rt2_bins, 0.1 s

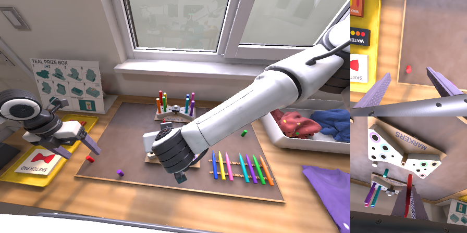R 416 72 143, 65 20 -73, -30 95 0, 12. L 325 396 85, 0 0 -100, 25 -97 0, 101. Base. Camera 149 7 527, 68 6 -73, 9 -100 0

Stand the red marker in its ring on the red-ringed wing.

0 131 140 124 131 120 130 255 128 128 128 128 128 128 54 128 128 128
